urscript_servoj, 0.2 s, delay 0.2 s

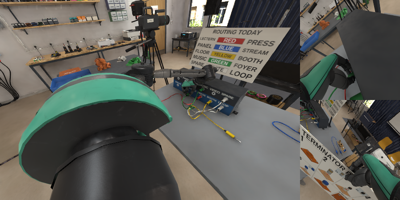R joints 137 45 -123 54 -42 80 141, 582 -330 372, -6 0 -100, 71 70 -4, 0, tips 16 40 125, 21 53 126, 5 51 123, -13 48 122, -27 49 108. L joints 75 67 -77 82 49 -99 120, 493 529 48, 5 1 -100, 24 -97 0, 9, tips 15 -35 124, 23 -59 125, 6 -59 125, -10 -42 56, -22 -41 51. Torso joints 273. Base. Head 69 37. Camera 73 81 479, 23 74 -63, 93 -36 -9
servoj([2.3936, 0.7777, -2.1476, 0.9368, -0.7394, 1.4000, 2.4693]) # right
rq_move(255) # right
set_thumb([0.016, 0.040, 0.125]) # right
set_index([0.021, 0.053, 0.126]) # right
set_middle([0.005, 0.051, 0.123]) # right
set_ring([-0.013, 0.048, 0.122]) # right
set_little([-0.027, 0.049, 0.108]) # right
servoj([1.3011, 1.1621, -1.3469, 1.4322, 0.8604, -1.7223, 2.0897]) # left
rq_move(232) # left
set_thumb([0.015, -0.035, 0.124]) # left
set_index([0.023, -0.059, 0.125]) # left
set_middle([0.006, -0.059, 0.125]) # left
set_ring([-0.010, -0.042, 0.056]) # left
set_little([-0.022, -0.041, 0.051]) # left
set_torso([0.273])
set_base([0.000, 0.000, 0.0000])
set_head([1.2037, 0.6517])

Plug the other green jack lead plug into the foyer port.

servoj([2.3919, 0.7742, -2.1467, 0.9317, -0.7382, 1.4012, 2.4686]) # right
set_thumb([0.016, 0.073, 0.108]) # right
set_index([0.019, 0.030, 0.115]) # right
set_middle([0.005, 0.043, 0.118]) # right
set_ring([-0.011, 0.045, 0.120]) # right
servoj([1.3111, 1.1177, -1.3430, 1.3617, 0.8543, -1.7263, 2.0737]) # left
rq_move(255) # left
set_thumb([0.017, -0.055, 0.116]) # left
set_index([0.022, -0.051, 0.121]) # left
set_middle([0.006, -0.048, 0.120]) # left
set_ring([-0.010, -0.043, 0.056]) # left
set_little([-0.021, -0.041, 0.051]) # left
set_base([0.000, 0.000, 0.0005])
set_head([1.2026, 0.6512])
